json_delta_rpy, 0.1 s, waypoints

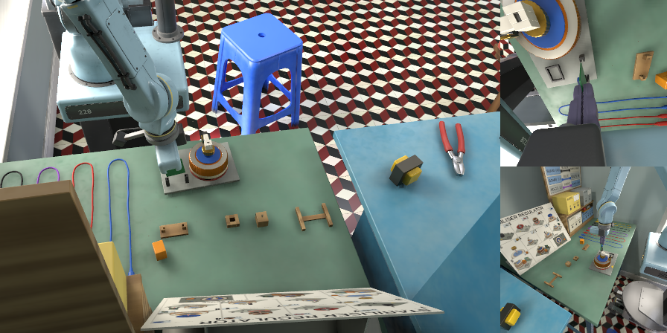R 415 151 92, 0 12 -99, 100 6 1, 1. Base. Camera 1067 154 875, -61 16 -78, 20 98 5

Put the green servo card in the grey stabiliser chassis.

{"arm": {"position": {"x": 2.0, "y": 1.5, "z": -5.0}, "rotation": {"roll": 0.0, "pitch": -0.1, "yaw": 0.0}, "grip": 0.00}, "base": {"forward": 0.3, "left": 0.1, "turn_left": 0.0}}
